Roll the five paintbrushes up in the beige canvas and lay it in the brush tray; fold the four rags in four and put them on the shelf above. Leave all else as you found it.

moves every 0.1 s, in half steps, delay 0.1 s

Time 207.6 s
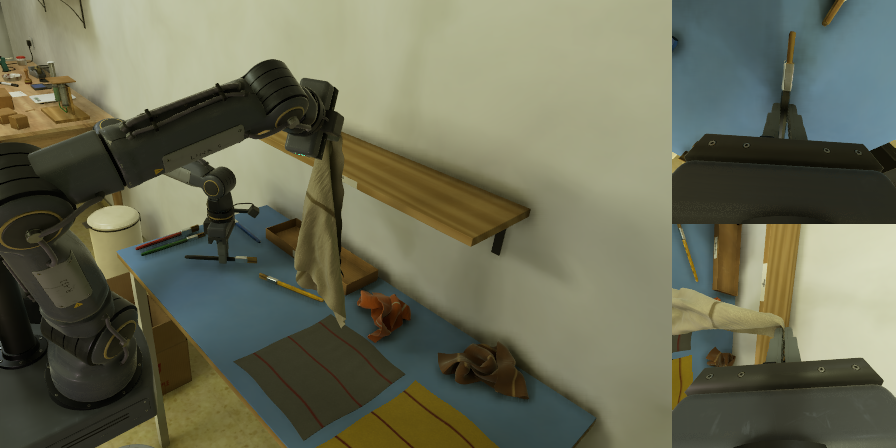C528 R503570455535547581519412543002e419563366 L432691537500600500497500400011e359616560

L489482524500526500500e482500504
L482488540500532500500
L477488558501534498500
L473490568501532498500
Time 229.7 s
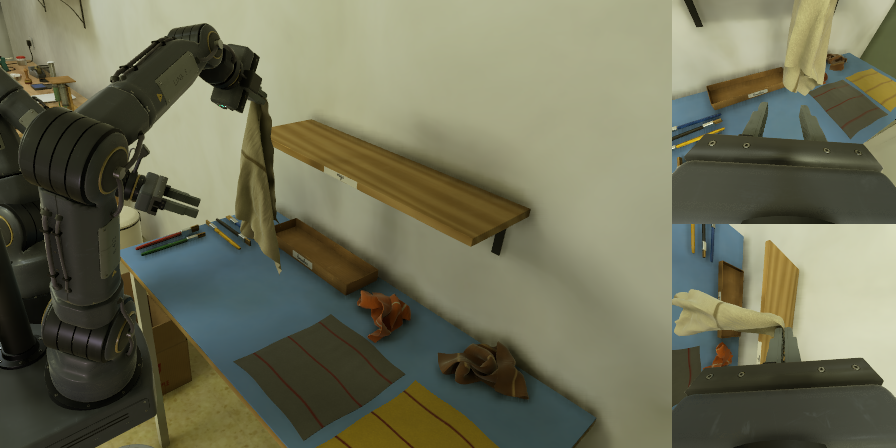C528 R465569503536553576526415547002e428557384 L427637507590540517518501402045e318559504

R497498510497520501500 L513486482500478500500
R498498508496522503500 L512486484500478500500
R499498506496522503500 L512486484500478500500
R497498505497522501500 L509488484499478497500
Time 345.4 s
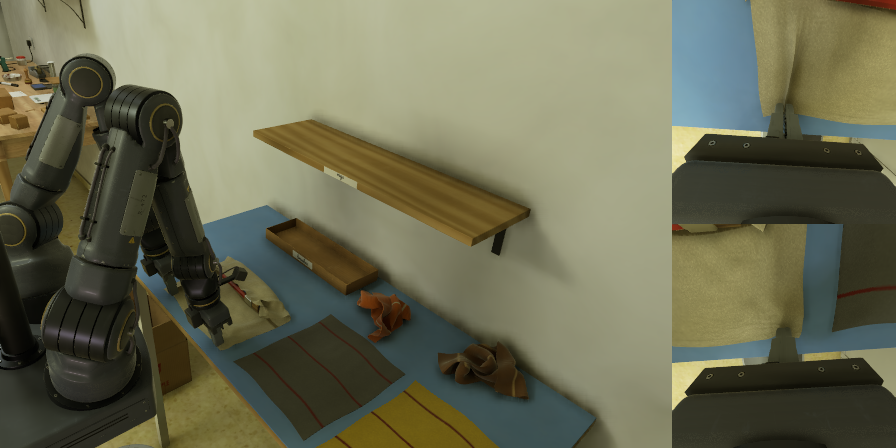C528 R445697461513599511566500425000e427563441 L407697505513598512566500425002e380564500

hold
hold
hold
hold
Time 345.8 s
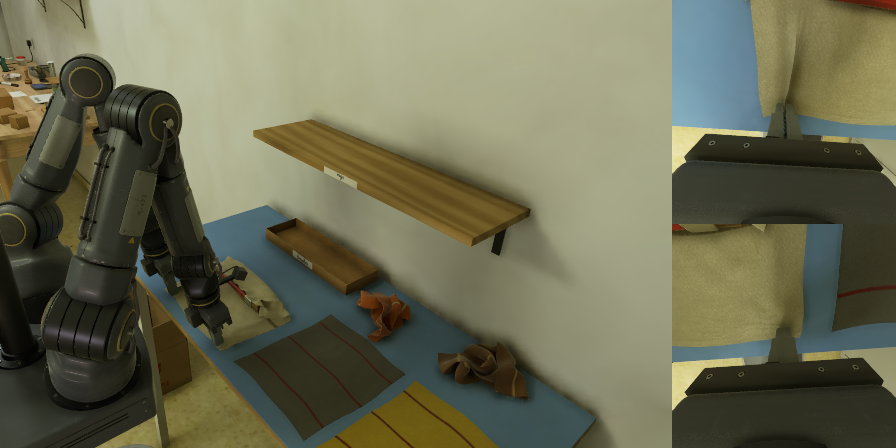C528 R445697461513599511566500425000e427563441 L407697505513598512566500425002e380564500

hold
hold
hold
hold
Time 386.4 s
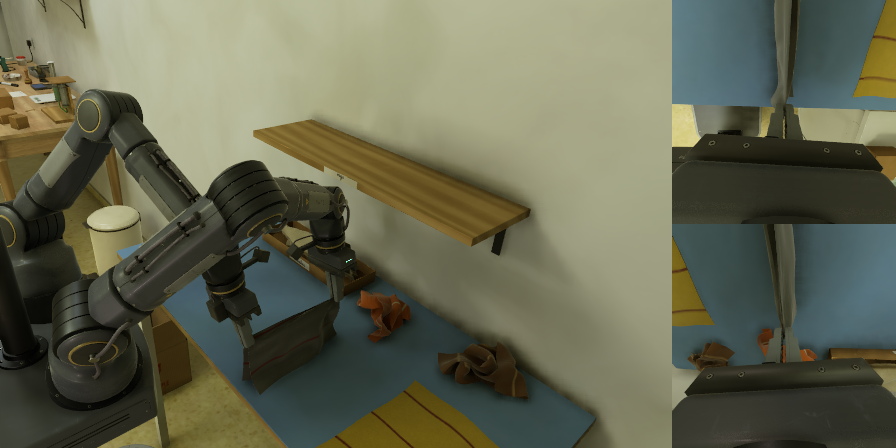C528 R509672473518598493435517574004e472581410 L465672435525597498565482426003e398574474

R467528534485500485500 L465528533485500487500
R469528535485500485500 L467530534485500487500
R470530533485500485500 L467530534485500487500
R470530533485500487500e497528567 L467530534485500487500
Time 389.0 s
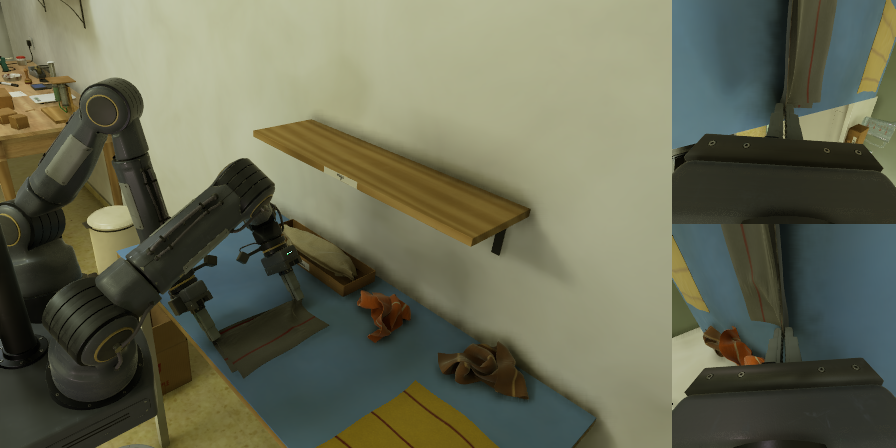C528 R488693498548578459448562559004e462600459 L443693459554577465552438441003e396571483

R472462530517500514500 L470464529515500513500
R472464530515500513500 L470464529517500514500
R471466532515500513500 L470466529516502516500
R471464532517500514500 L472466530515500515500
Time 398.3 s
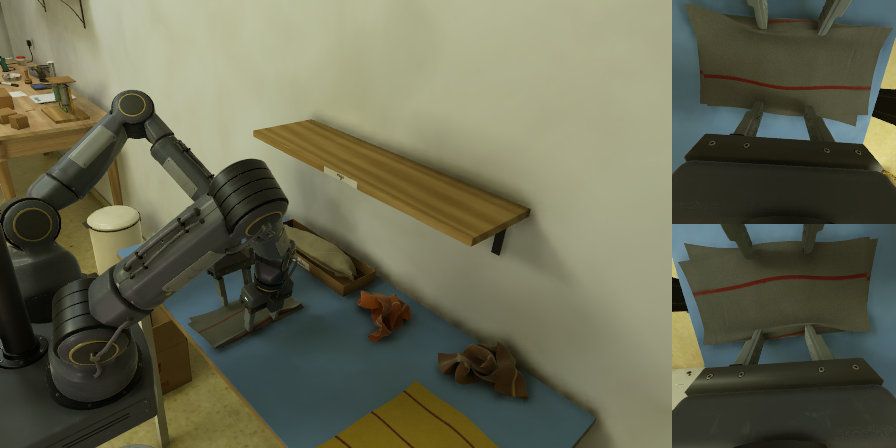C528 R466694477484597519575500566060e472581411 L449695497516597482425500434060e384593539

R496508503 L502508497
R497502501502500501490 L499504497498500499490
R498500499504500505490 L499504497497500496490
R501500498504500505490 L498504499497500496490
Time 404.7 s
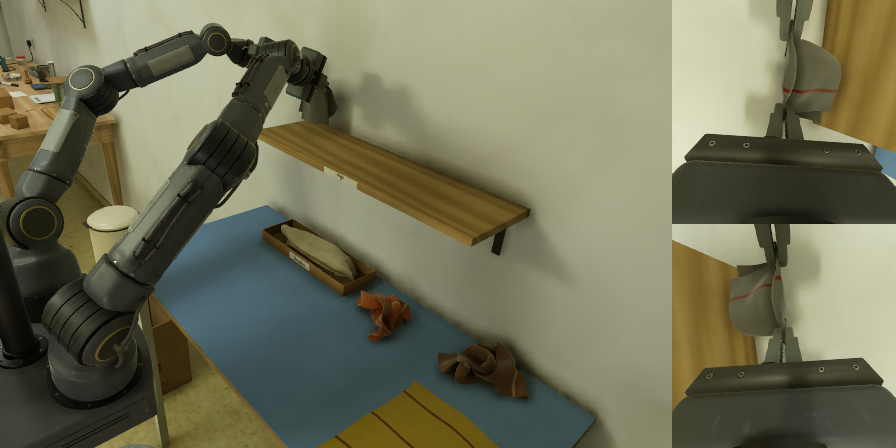C528 R497575561539541582533410529004e456577440 L482575580587541528467590471004e360580540

R530506524502500497500 L527506525
R528508520 L526506524503498499500
R525506516 L521506519
R515504511 L512504511
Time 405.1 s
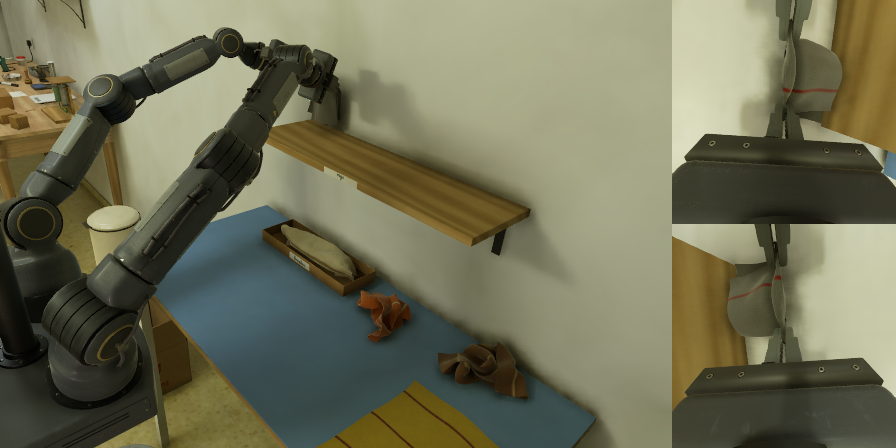C528 R504576567539540583532410529004e456583449 L488577585587540529467590472004e370585541

L501500503501500498500
hold
hold
hold
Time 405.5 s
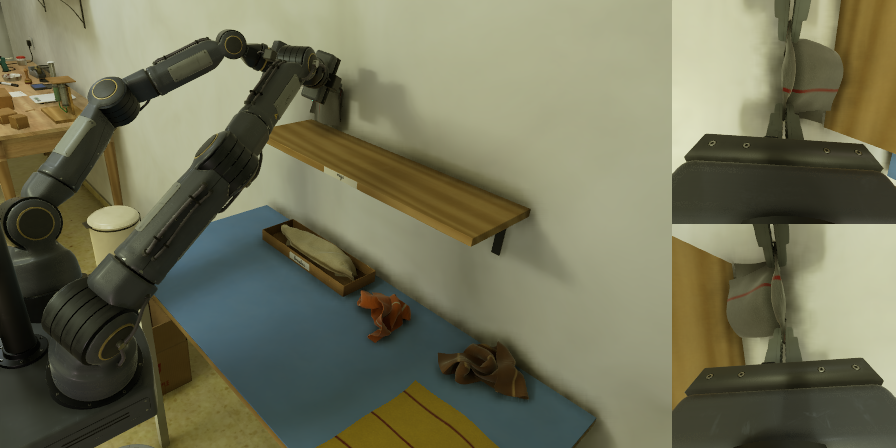C528 R505577568539540583532409528004e455586453 L489577587587540529468591472004e372586541

hold
hold
hold
hold
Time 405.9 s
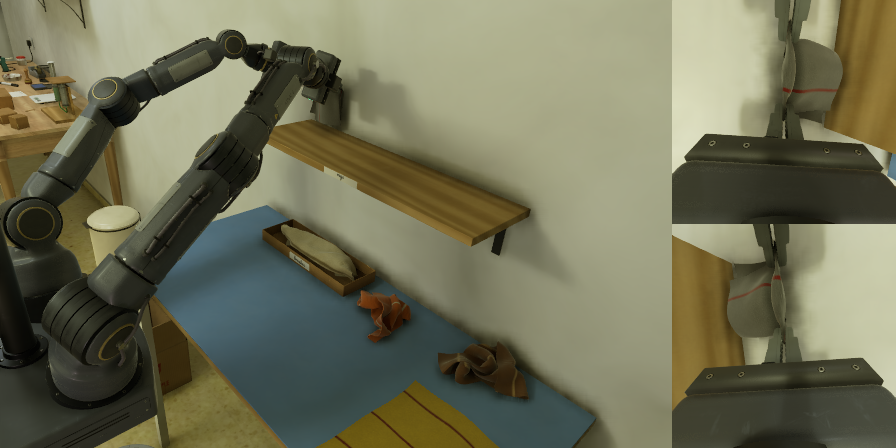C528 R505577568539540583532410528004e455586453 L489577587587540529468591472004e372586541

hold
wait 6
R498500495
R498504492499500502500 L496502495499500502500
R494508490498500503500 L491508492496500503500
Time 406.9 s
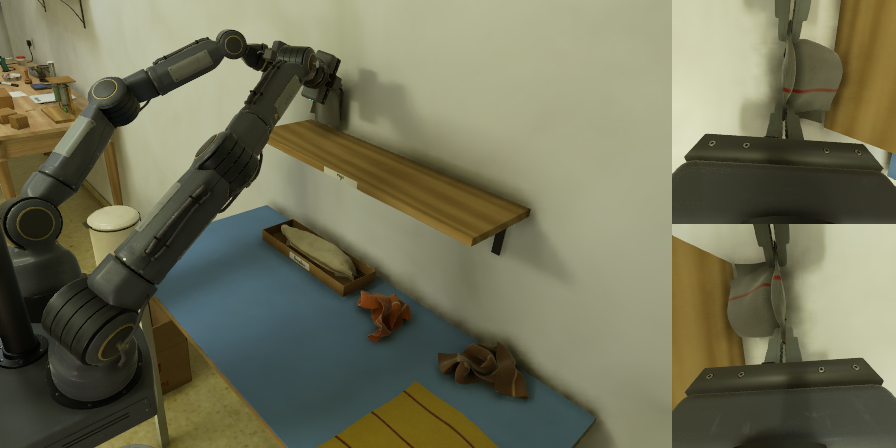C528 R505577568539540583532410528004e455586453 L489577587587540529468591472004e372586541

R489512487497500505500 L488512489495498504500
R485516485495502504500 L485514487497498505500
R485518482495502504500 L484518484497500505500
R481520480495500504500 L479520484495500504500
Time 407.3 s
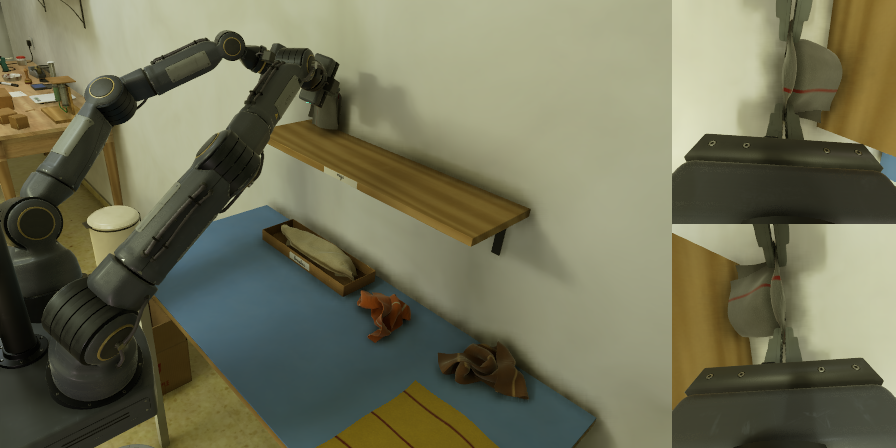C528 R503580567539543582535411530004e456584450 L487580585586543528466589470004e369585541

R478524478494500506500 L477526480494500506500
R475528475493500508500e514492471 L474526476496500507500e471498507
R471532470493500508500 L469532473493500508500
R469536469494500506500 L468534471493500508500
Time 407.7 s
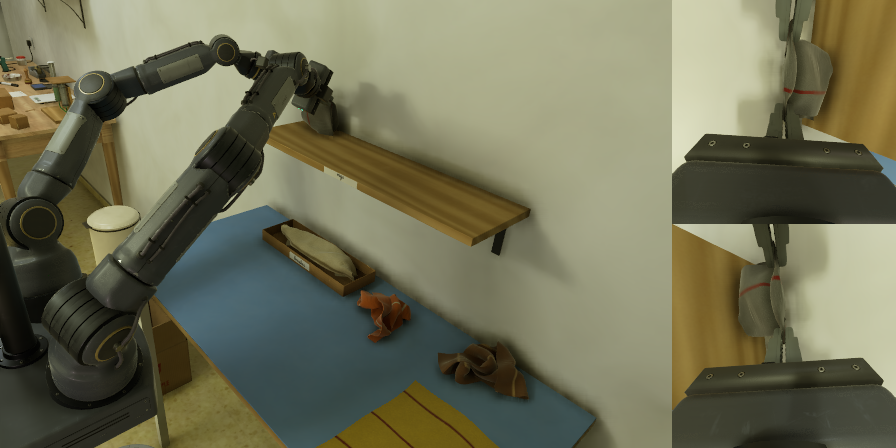C528 R500584564537547580538413533004e458581443 L484585582584547527463587467004e363583542

R468536468494500506500 L465534469493500508500
R469534469493500508500 L466532471493500508500
R470530472493500508500 L469530473493500508500
R474526474493500508500 L473526475494500506500
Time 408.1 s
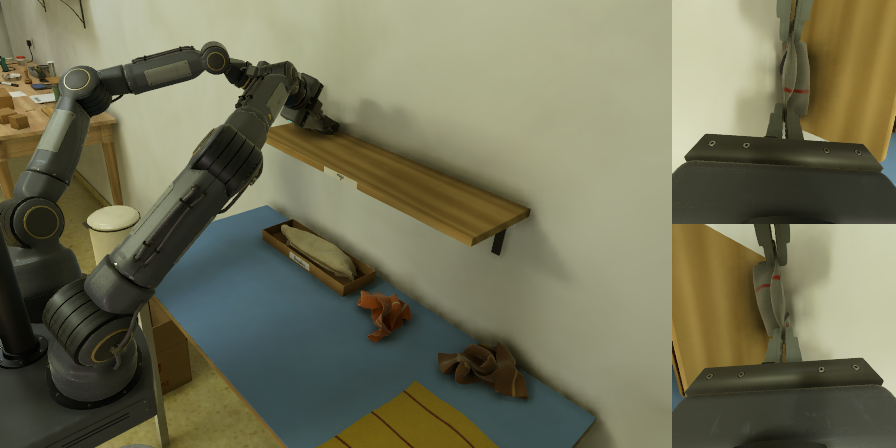C528 R493593557534553578542417537004e459577435 L476593575582553524458582462004e355581542

R475522475493500508500 L474522476496500507500
R474520476494500506500 L474520476496500507500
R476520477494500506500 L475520479493500508500
R476518477494500506500 L475518479493500508500
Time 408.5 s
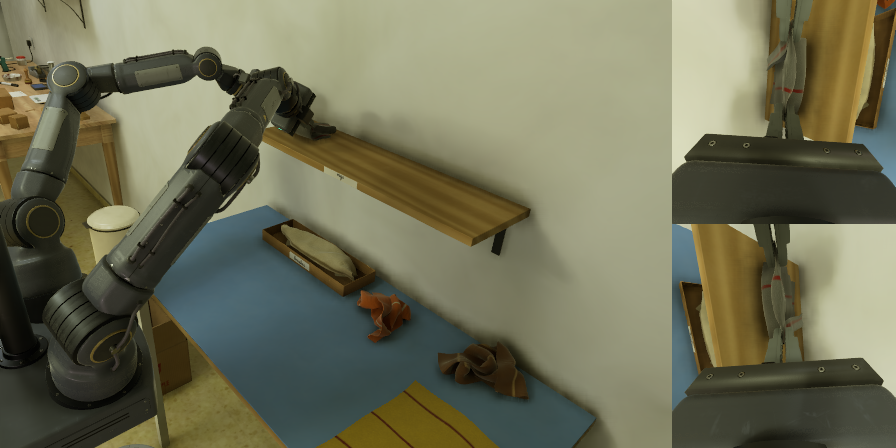C528 R487598552532557576546421540004e459574431 L471598571579557522454579460004e349578541

R478516478494500506500 L477516480494500506500
R481514480494500506500 L480514482496500507500
R489508487 L486508488
L494502494499500502500
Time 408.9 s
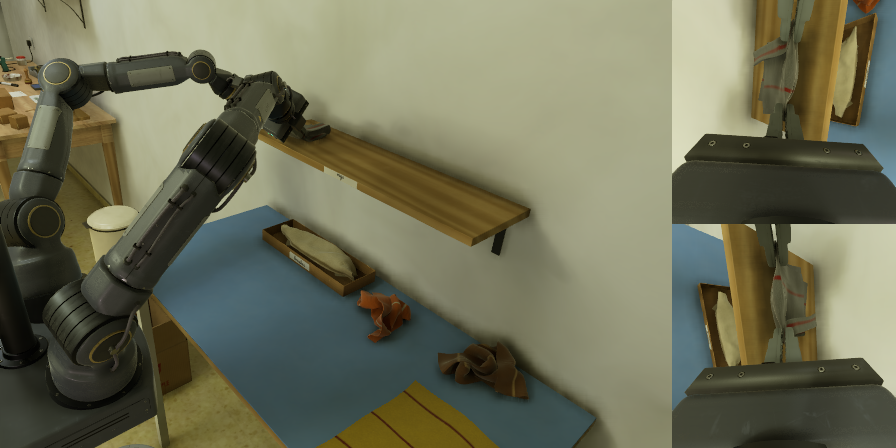C528 R483602549529562573550425543004e458573428 L467602567576562519451575456004e346577539

hold
hold
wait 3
R498498495500500500510 L497496498500500500510
R498498495500500500509
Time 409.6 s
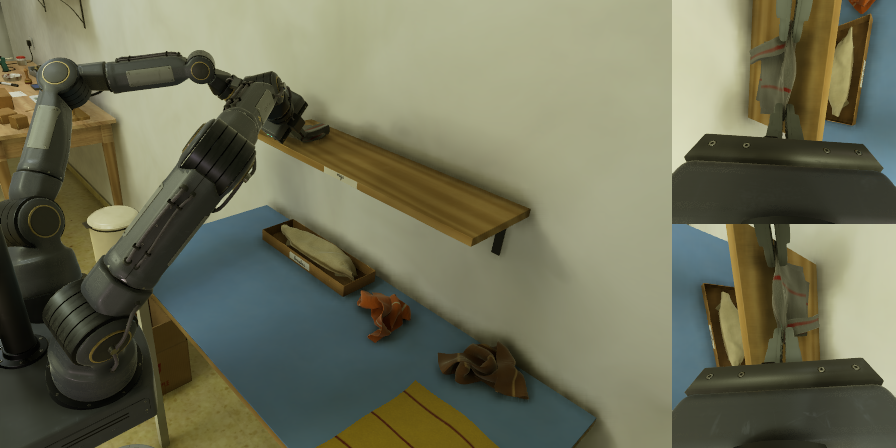C528 R482602548528562573550425544004e458572427 L466603567576562519450574456004e345577539

R498496492 L495494497
R498494492500500500510 L493494496500500500516
R497492489 L491494495
R496492486 L490494494500500500507
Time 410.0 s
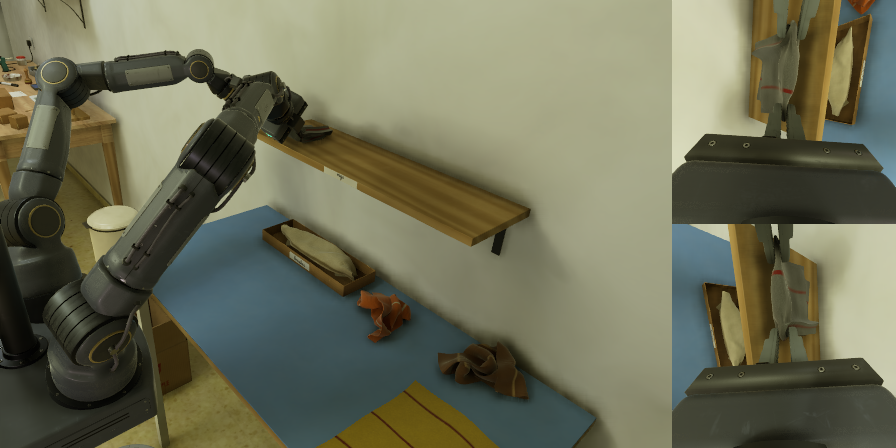C528 R482602547528562573550426544013e458572426 L465602567576562519450574456014e345576539

R495488484 L486490492
R493484480501500498508 L482484492503500499500
R488480473502500497500 L473478492504500497500
R487472465 L466470490
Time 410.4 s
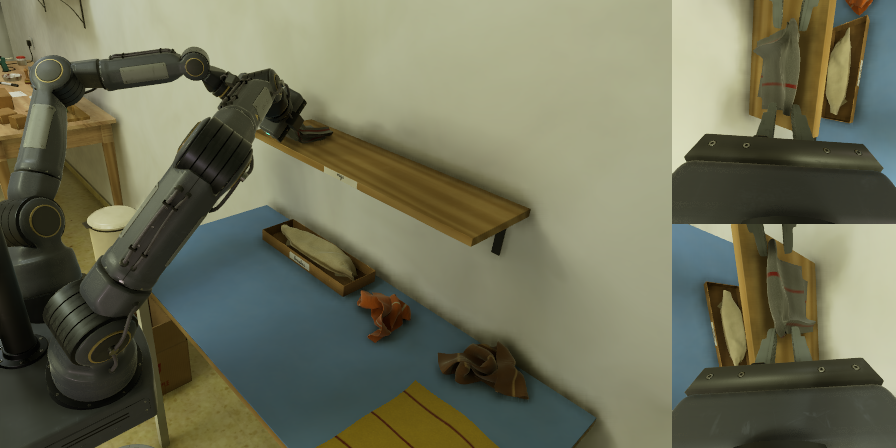C528 R482600544529562573550425544021e457570423 L463600566576562519450575456021e342575538

R484466459503500499500 L458466488502500497500
R486468460503500499500 L461466487
R491478472501500498500 L474478490
hold
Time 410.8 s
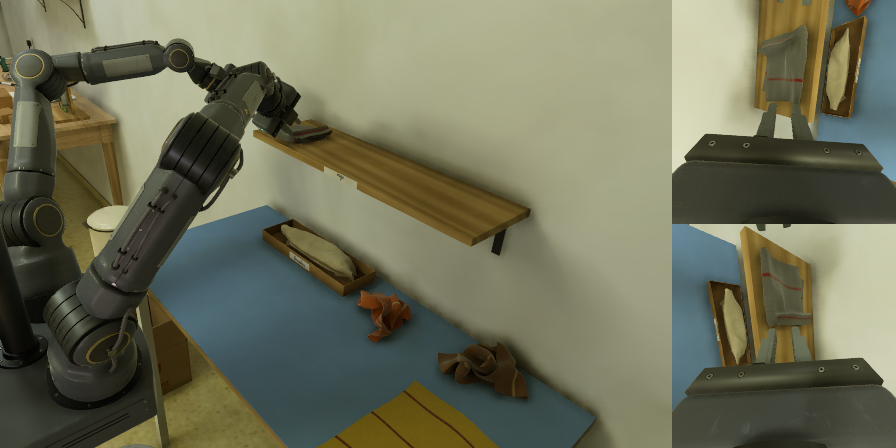C528 R479594538530560574549424542021e454567415 L456595564577560520452576457021e334571533

L500500500
hold
hold
hold
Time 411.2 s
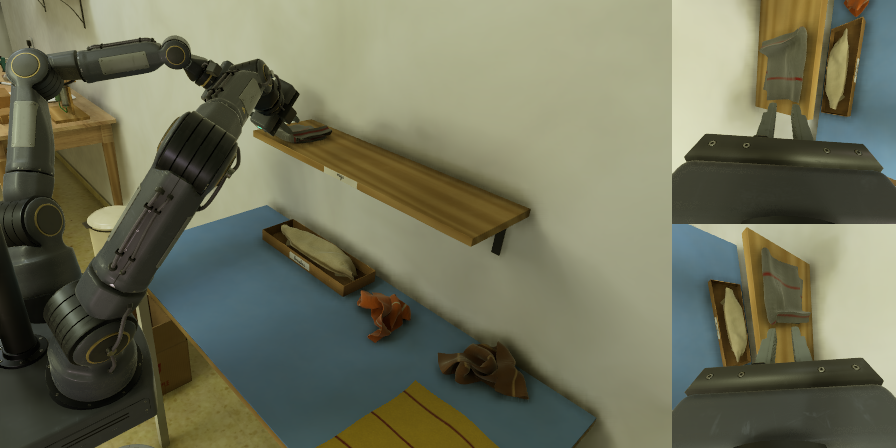C528 R479593536530560574549424543021e454566414 L454593564577560520452576457021e334571532

R498498495 L498496495
R498496495
hold
L497498496
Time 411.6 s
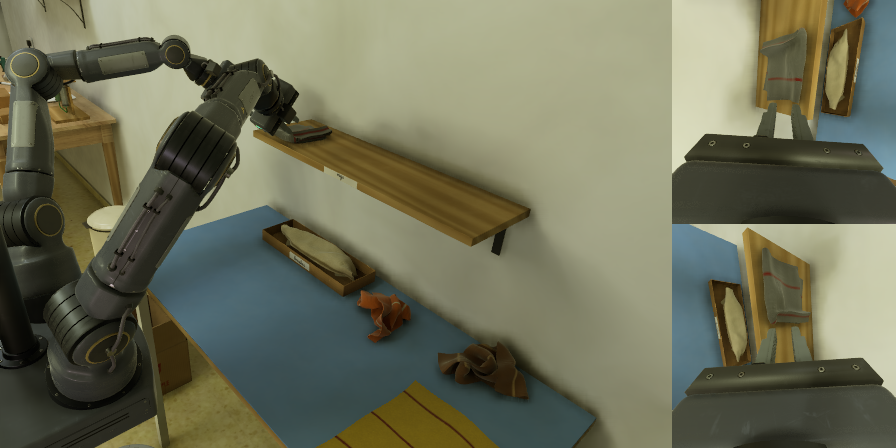C528 R478593535530560574548424543021e454566414 L454593563577560520452576457021e334571532

hold
hold
R506500531497504498495 L487504495501500503503
R509500565495508497490 L474510490499498506500
R509504578493510496500 L468514491496498507500
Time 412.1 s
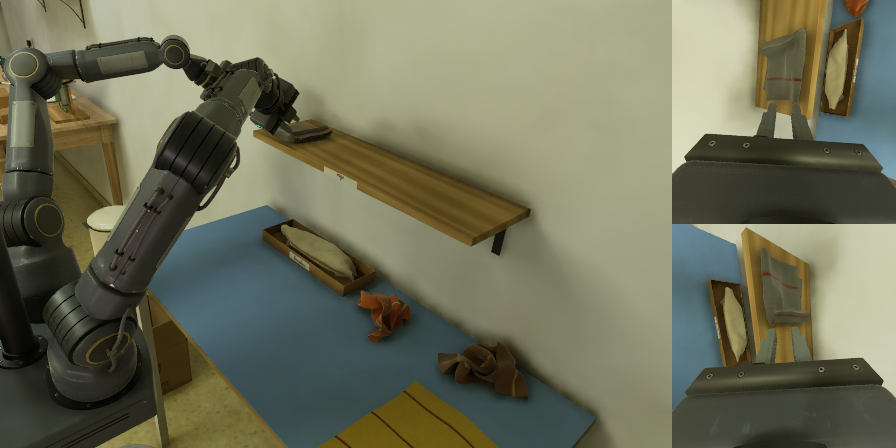C528 R479592537531561573549424543021e454567417 L453593563577561520451576457021e333570531

R511502570491510495489 L467514489495498509504
R512502557493510496500 L467514489497498510500e485496489
R512504548494510494494 L468512487498498508505e484496488
R513506535494510494500 L470512488496498507500
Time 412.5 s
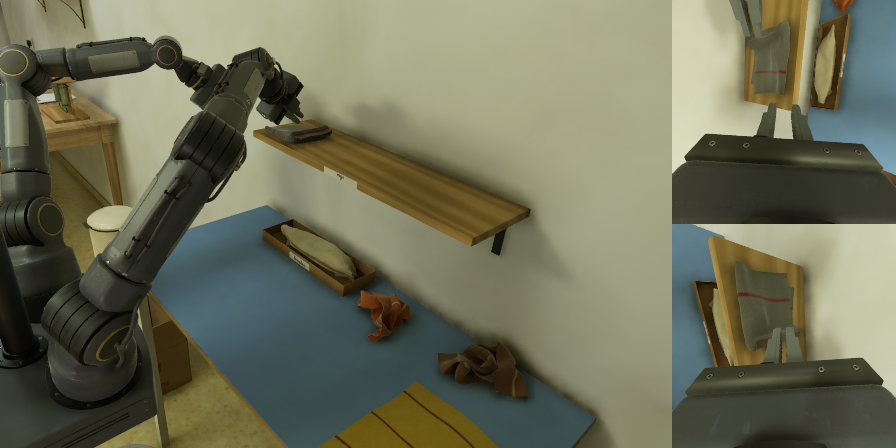C528 R481593551537564568550425544006e453573437 L447596561573565520448572455021e329568528

R513508526493510496500 L470512488496498507500
R515514518 L468514487497496510500
R515524511 L467514489497496510500
R515528502 L470512488496498507500
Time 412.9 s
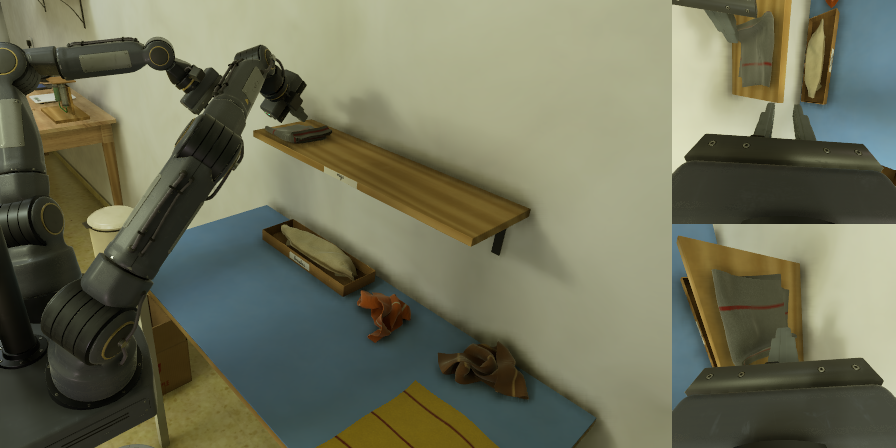C528 R484596560543566561551426544000e450577448 L440600559568570520445568451026e325567524

R513524498 L470512488496498507503
R511516492 L468512487498498508500
R512508486 L468512487497498510504
R515502477 L468512487497498510500
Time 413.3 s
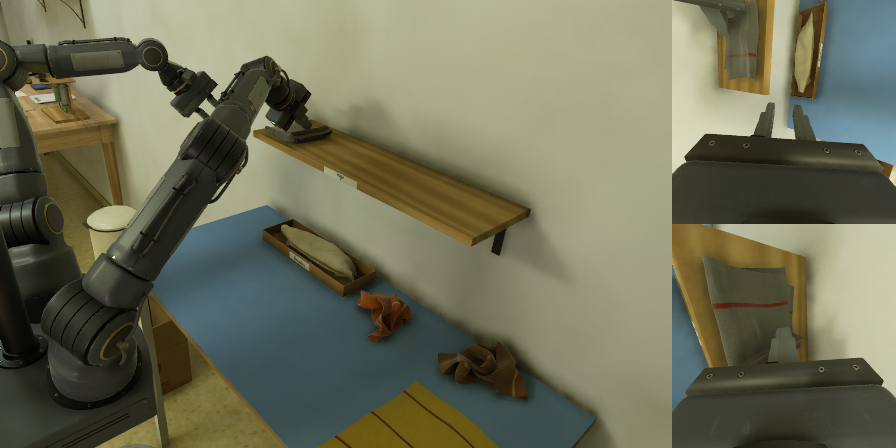C528 R487601560543566562550426544000e452578448 L434603557564574519442563449026e323564518

R520500472 L472512489496498507500
R521500471 L482508492
R524500470e518498476 L493502496499500502500
R523500472e518500476
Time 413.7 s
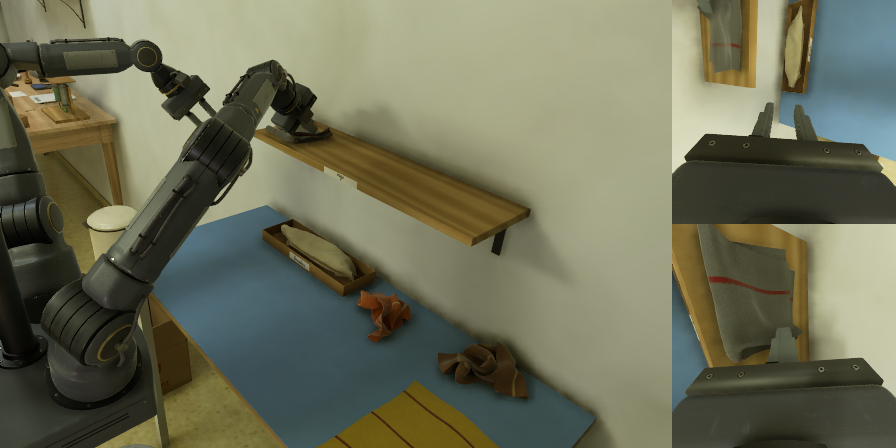C528 R491602555543566562550426544000e454577443 L428605556560578518440559446030e321562513

R521498471e515498477 L499498497
R509490468
R497480464
R486470455
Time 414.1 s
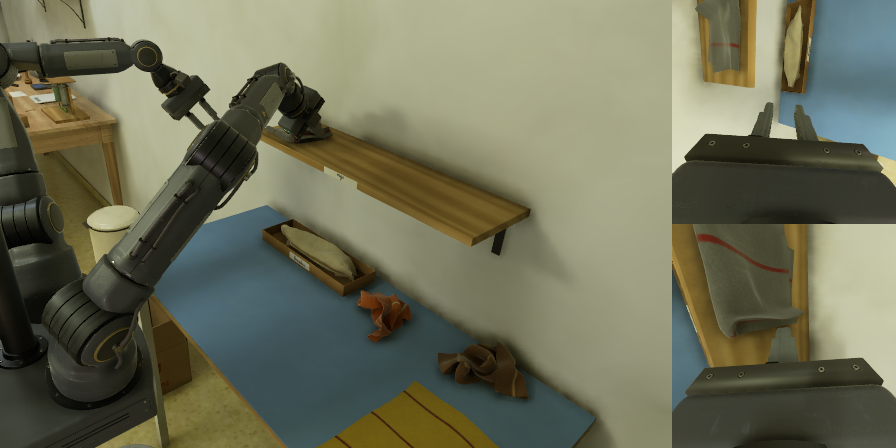C528 R496601550543566562551426544000e457576437 L428605556560578518439559446030e321562513

R478466446
R473468441
R472474439500500500510
R477488434498500499508
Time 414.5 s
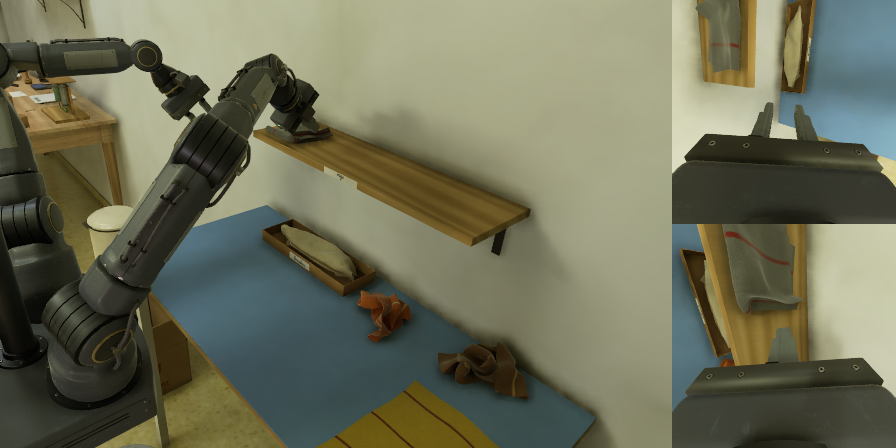C528 R492595539543566562550425544000e455570426 L428605556560578518439559446030e321562513

R481496432498500499513
R484502427
R486504419499500502510
R487508413
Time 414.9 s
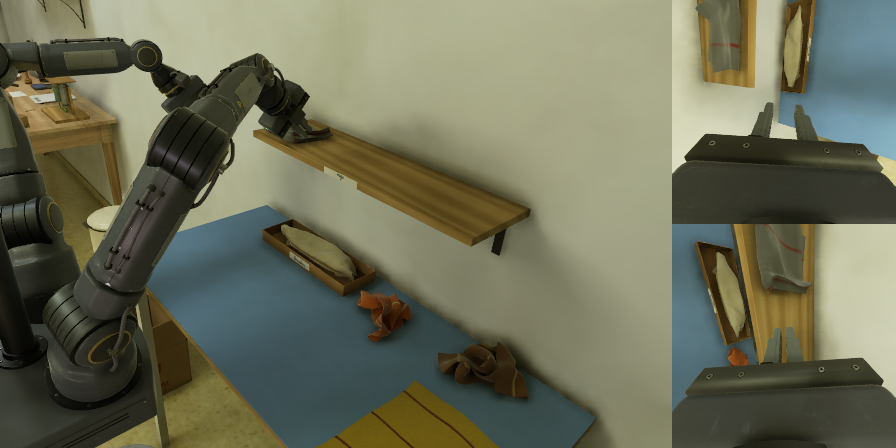C528 R487594525544566562550425544006e451564412 L428605556560578518439559446030e321562513

R488512415
R492510445500500500500
hold
hold
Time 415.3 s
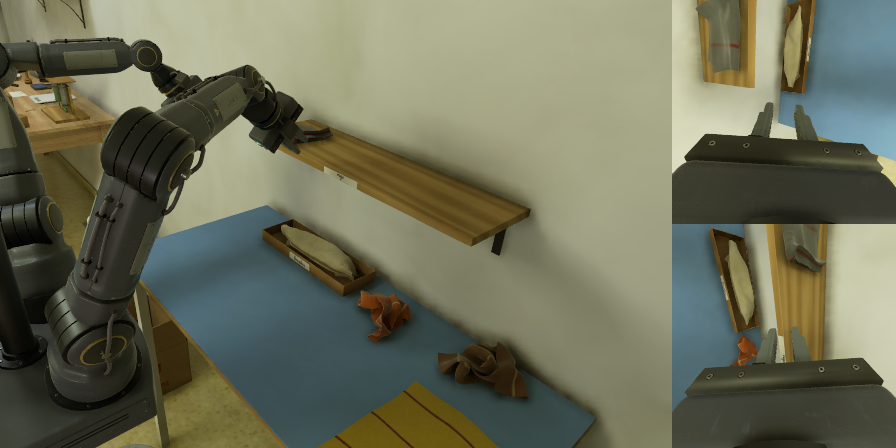C528 R485596510544566561550426544020e443560397 L428605556560578518439559446030e321562513

hold
hold
hold
R501518469500512512503 L494506494497498501500
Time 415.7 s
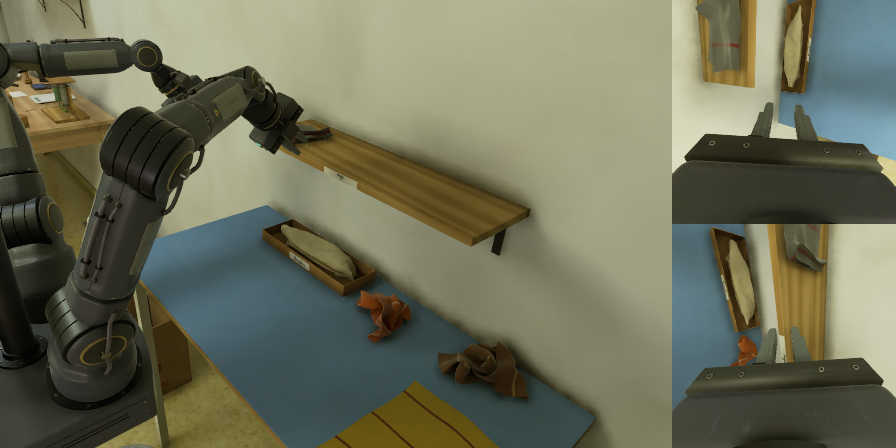C528 R485596509543566561550426544020e443560397 L428605556560578518439559446030e321562513

R506540441502524522506 L491514492495496502500
R508550429502528524500 L487518490493496501500
R510552430501528526503 L487518490493498501500
R512552433500528528500 L487518490492498502500
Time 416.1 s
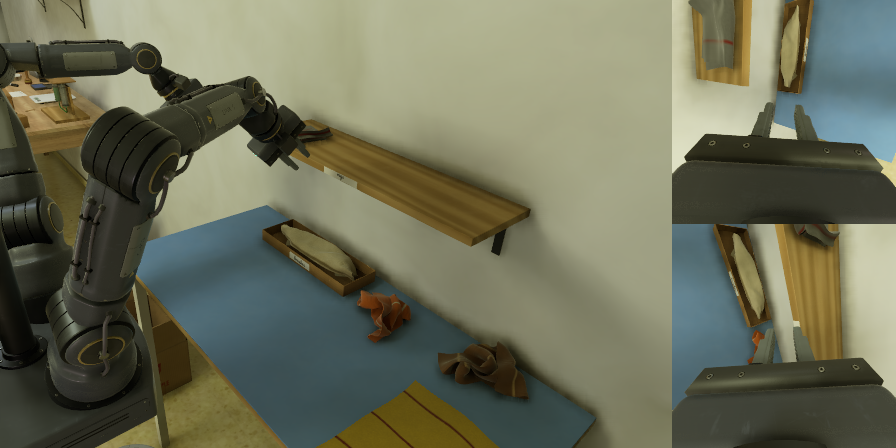C528 R486602502543570557562431537026e439559392 L427607555559579517440557444030e321561512

R512550438499528527503 L489518491492498502503
R513550443500528525500 L489518491493496501500
R514550446500528525503 L489516491493496501500
R518552448501528526500 L487518490492496502500
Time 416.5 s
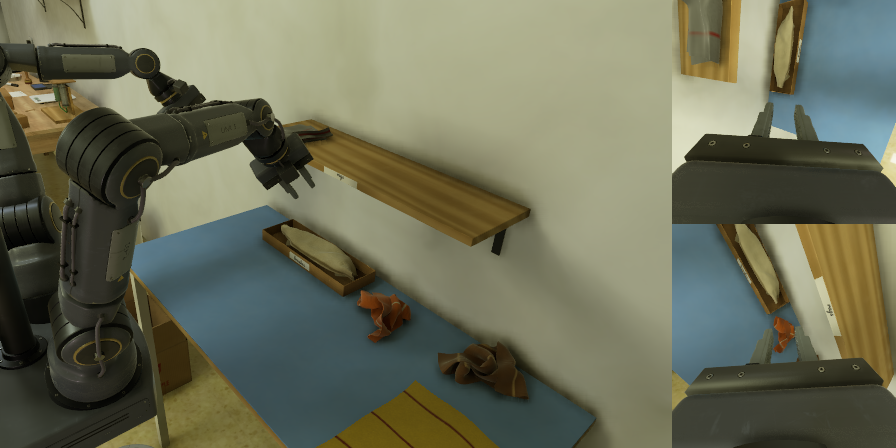C528 R489614487539578548582446520031e435559387 L425612553558580513441552439030e321561510

R519550453501528526500 L487518490492498502500
R523550460501528523500 L487518490492498502500
R525550464500526521504 L489518491493496501500
R529552466500524516500 L489518491493496501500
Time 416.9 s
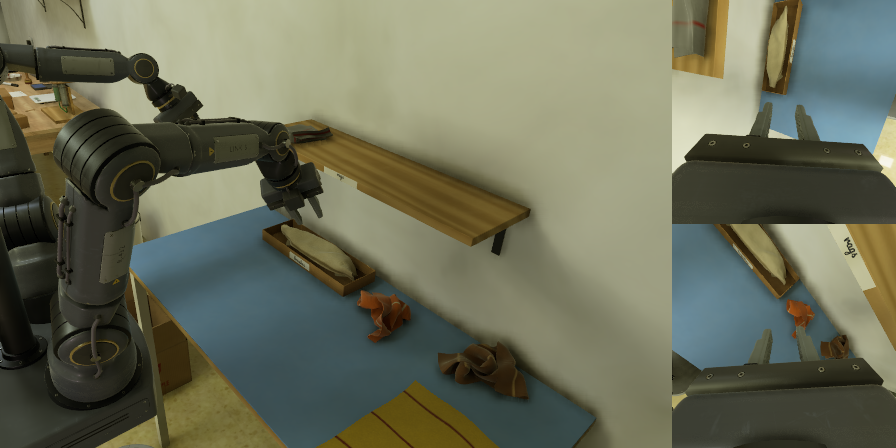C528 R494625477534585541593463501034e436559387 L422616552557582509441548435033e321560508

R530552467499524513500 L489516491493496501500
R531552469500524512500 L487518490492496502500
R532550472500524509503 L487518490492498502503
R534550473500524509500 L487518490492498502500e495502504
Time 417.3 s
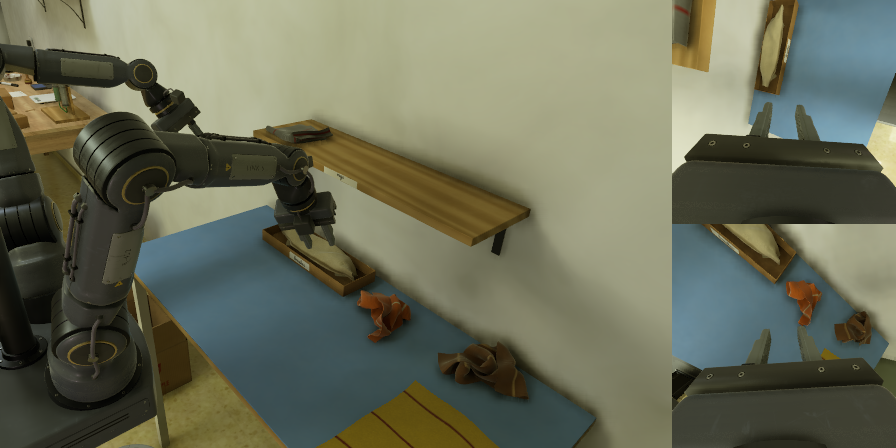C528 R500635472531588536595472486038e440560389 L421620550556583507443544431033e321559506

R535552474501524510500 L486518492493496501500e496500503
R536552477501522510500e540518511 L488518493493496501500e498500499
R535552478500522509503 L487518490492498502500
R533552482499524511500 L488518489492498502500
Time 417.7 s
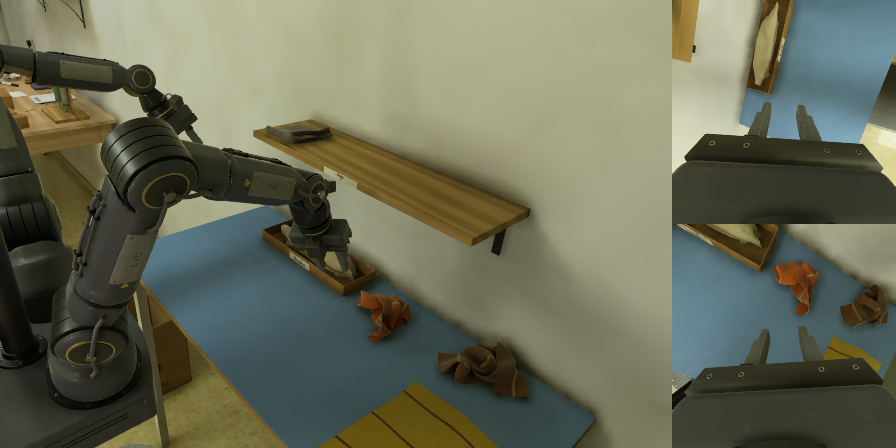C528 R508648466530590530593480468041e447563391 L418624549555584503445539426036e321559506

R531548485501524510500 L487516490493496501500
R529548489501524510500 L486518492493496501500
R528546491501524510500 L487518490492496502500
R525544496500520509500 L489518491492498502500
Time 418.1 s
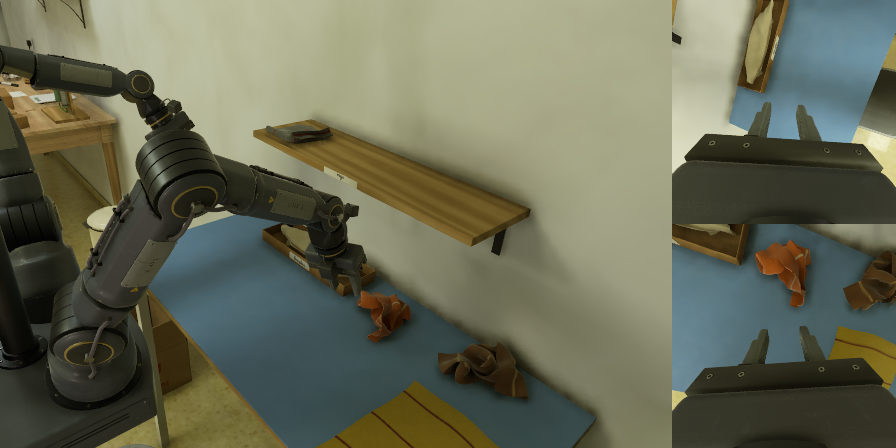C528 R515659463527593526587488452044e455567395 L416628547554584499446534423036e321559505

R523544499500518509503 L487518490492498502503
R522542501501518507500 L486518492493496501500
R524540502502516505500 L487518490493496501500
R525540505502514505500 L487518490492496502500
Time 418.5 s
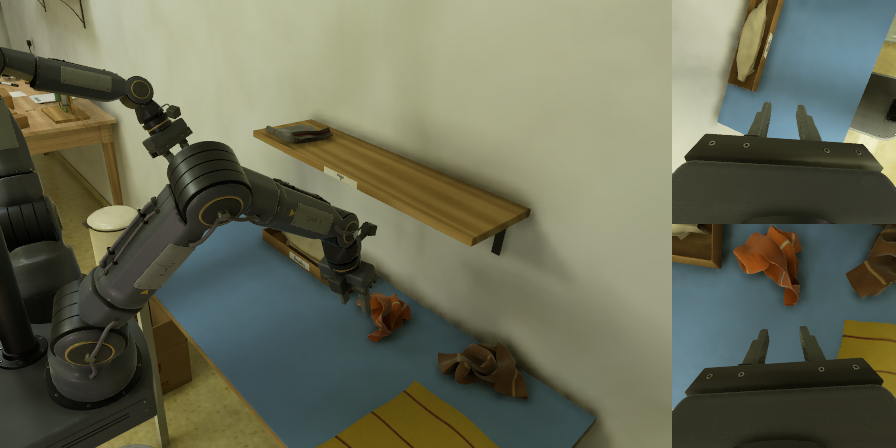C528 R521669462524595522580493440044e462572400 L414633546553585496447529420036e321559506

R524538507502514505503 L489516491492498502500
R527540508502516505500 L486518492493498501500
R525538512502516505500 L486518492493496501500
R524536514502514505500 L489516491492496502500
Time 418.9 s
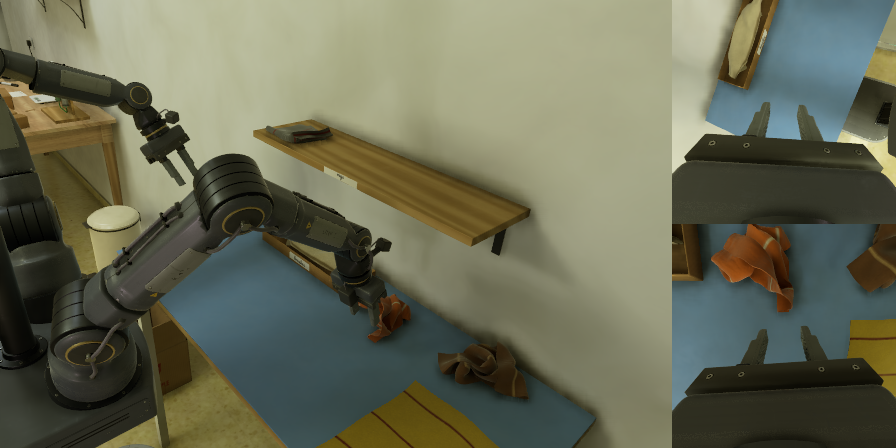C528 R527678464522595520573497431047e469578405 L411637544552585492449523417039e320560507

R523532515500514504500 L489516491492498502500
R515520511 L490510494
hold
R499498497500500500500 L497498496
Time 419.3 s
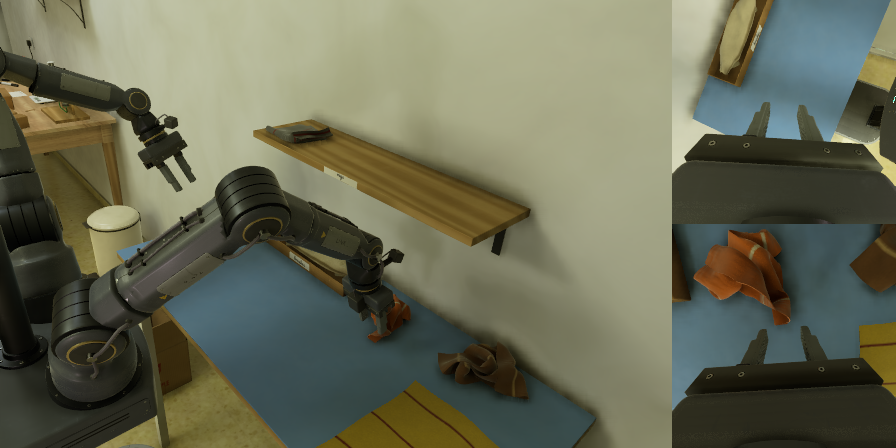C528 R531685467521596518566500425047e474584410 L410640543551585489450519415039e319561509

hold
hold
R498498499
hold
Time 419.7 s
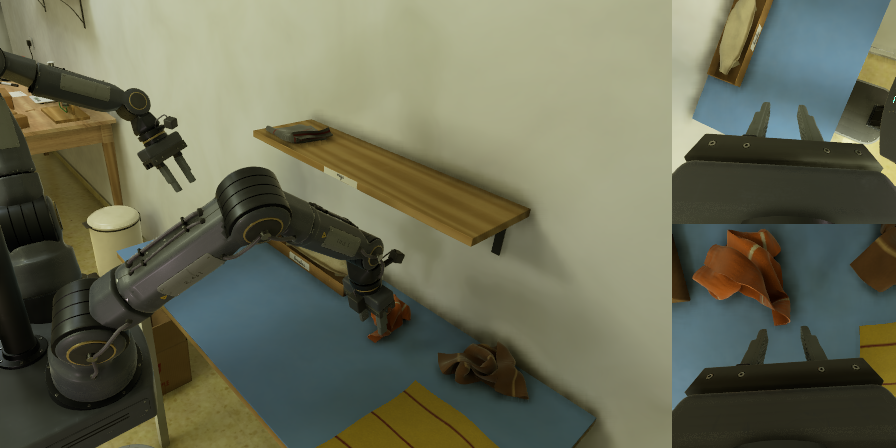C528 R531684467521596518566500425047e474584410 L410640543551585489450519415039e319561509

hold
hold
hold
R499498502 L497500501
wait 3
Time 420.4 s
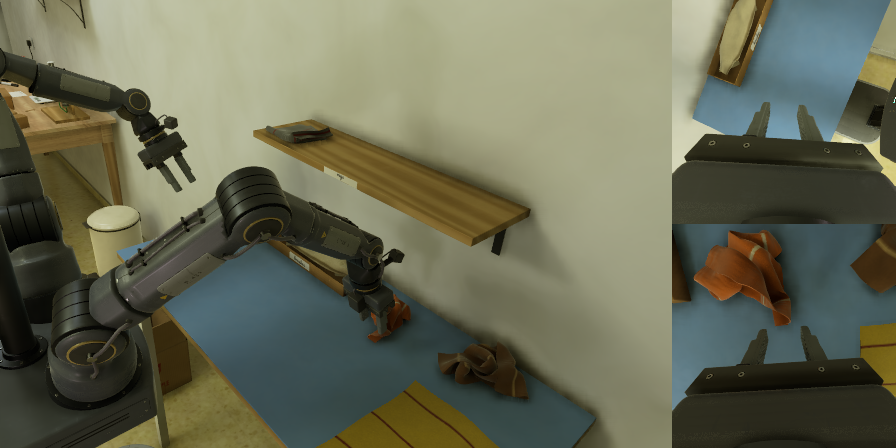C528 R531684467521596518566500425047e474584410 L410640543551585489450519415039e319561510

R502520501
R506538506499500502500
R508544507498500503500
R506538506498500503500
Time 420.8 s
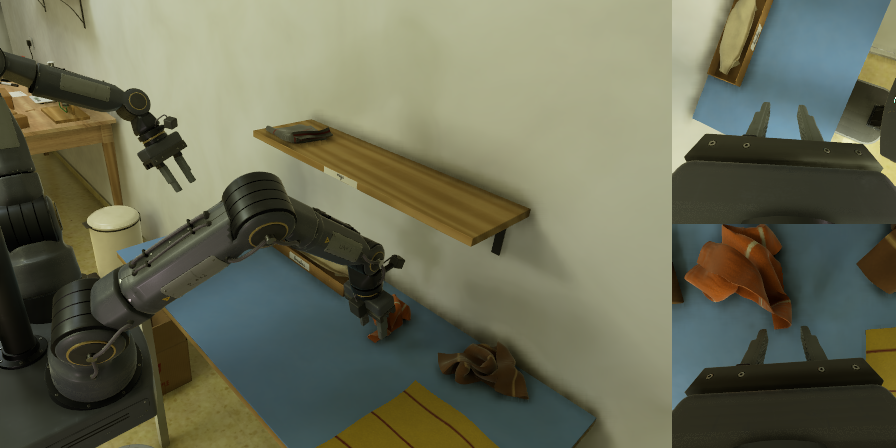C528 R532690468520596517566500425047e476586412 L410640543551585489450519415039e319561510

R503530502
R502524501499500502500
R502516501496500503500
R501510503496500503491
